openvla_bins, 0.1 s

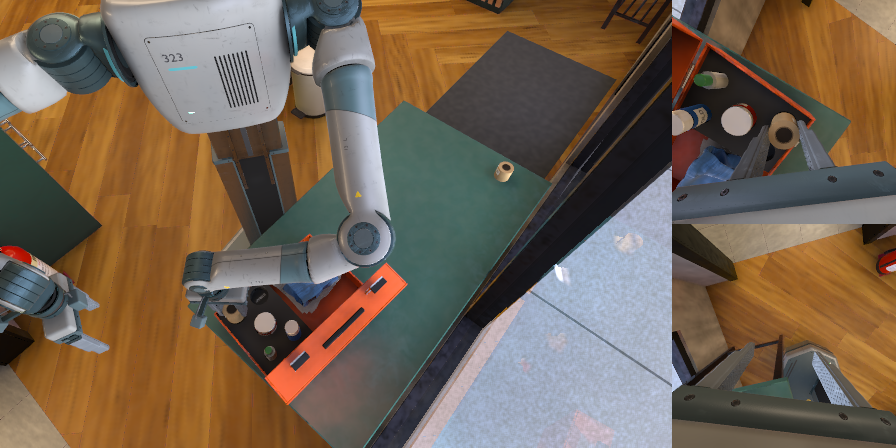R -551 235 932, 1 49 87, -46 -77 44, 100. L -265 221 1040, 1 48 87, -100 -3 3, 47. Base. Camera 1103, -1 -49 -87

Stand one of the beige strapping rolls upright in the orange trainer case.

128 128 128 128 128 128 199 128 129 131 128 128 128 77 128 128 128
